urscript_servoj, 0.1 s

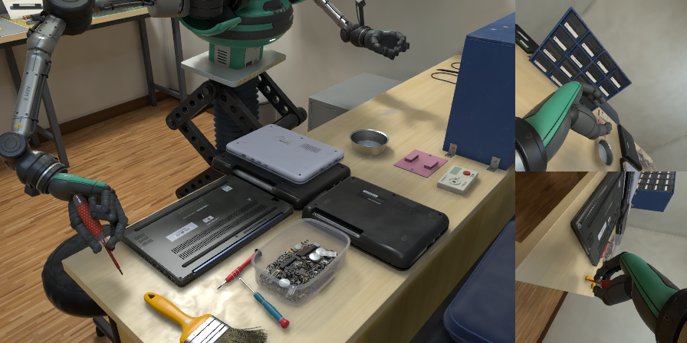R joints 87 121 -124 71 6 59 -10, 199 -719 75, 69 -43 -58, 47 88 -11, 7, tips 16 35 123, 24 58 125, 6 56 125, -10 44 56, -22 42 50. L joints -66 59 31 137 41 22 95, 363 211 207, 36 -93 -2, -93 -36 -3, 42, tips 15 -18 124, 23 -75 126, 6 -75 125, -10 -40 66, -21 -39 60. Torso joints 229. Base. Camera 765 -1092 584, -47 72 -51, 84 54 -2
servoj([1.5150, 2.1168, -2.1676, 1.2342, 0.1098, 1.0260, -0.1752]) # right
rq_move(236) # right
set_thumb([0.016, 0.035, 0.123]) # right
set_index([0.024, 0.058, 0.125]) # right
set_middle([0.006, 0.056, 0.125]) # right
set_ring([-0.010, 0.044, 0.056]) # right
set_little([-0.022, 0.042, 0.050]) # right
servoj([-1.1516, 1.0229, 0.5415, 2.3979, 0.7139, 0.3871, 1.6559]) # left
rq_move(144) # left
set_thumb([0.015, -0.018, 0.124]) # left
set_index([0.023, -0.075, 0.126]) # left
set_middle([0.006, -0.075, 0.125]) # left
set_ring([-0.010, -0.040, 0.066]) # left
set_little([-0.021, -0.039, 0.060]) # left
set_torso([0.229])
set_base([0.000, 0.000, 0.0000])

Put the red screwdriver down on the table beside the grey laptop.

servoj([1.6894, 2.1214, -2.3233, 1.1480, 0.1786, 1.1059, -0.2958]) # right
rq_move(253) # right
set_thumb([0.017, 0.049, 0.119]) # right
set_index([0.021, 0.046, 0.121]) # right
set_middle([0.005, 0.050, 0.123]) # right
set_little([-0.021, 0.042, 0.050]) # right
servoj([-1.1508, 1.0224, 0.5407, 2.3979, 0.7142, 0.3870, 1.6554]) # left
rq_move(143) # left
set_thumb([0.015, -0.018, 0.125]) # left
set_ring([-0.010, -0.041, 0.066]) # left
set_base([0.000, 0.000, 0.0002])
